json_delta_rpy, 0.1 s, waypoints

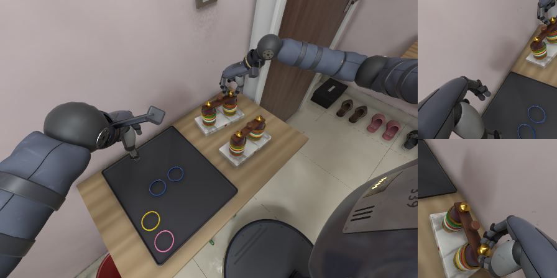R 606 -215 134, 0 0 -100, 89 46 0, 16, tips 15 31 124, 24 63 125, 6 61 125, -10 43 56, -22 41 51. L 540 199 252, 0 0 -100, -90 43 0, 64, tips 15 -7 124, 24 -86 126, 6 -86 126, -10 -40 66, -21 -38 59. Base. Camera 209 222 645, 45 -35 -82, -65 -76 -3

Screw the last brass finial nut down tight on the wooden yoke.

{"right": {"position": {"x": 0.2, "y": -0.1, "z": -0.1}, "rotation": {"roll": -0.1, "pitch": -0.1, "yaw": -13.2}, "grip": 0.01, "thumb": {"thumb_x": 1.5, "thumb_y": 12.4, "thumb_z": -3.2}, "index": {"index_x": -1.1, "index_y": -7.9, "index_z": -1.8}, "middle": {"middle_x": -0.1, "middle_y": -5.8, "middle_z": -1.9}, "ring": {"ring_x": 0.6, "ring_y": -1.3, "ring_z": 1.0}, "little": {"little_x": 0.7, "little_y": -0.8, "little_z": 0.5}}, "left": {"position": {"x": -0.2, "y": -0.1, "z": -0.1}, "rotation": {"roll": 0.1, "pitch": 0.1, "yaw": -0.3}, "thumb": {"thumb_x": -0.4, "thumb_y": -0.3, "thumb_z": 0.0}, "index": {"index_x": 0.0, "index_y": -0.2, "index_z": 0.0}, "middle": {"middle_x": 0.0, "middle_y": -0.2, "middle_z": 0.0}, "ring": {"ring_x": -0.7, "ring_y": -0.7, "ring_z": -1.2}, "little": {"little_x": 0.7, "little_y": -0.1, "little_z": -0.8}}, "base": {"forward": -0.1, "left": 0.0, "turn_left": 0.0}}
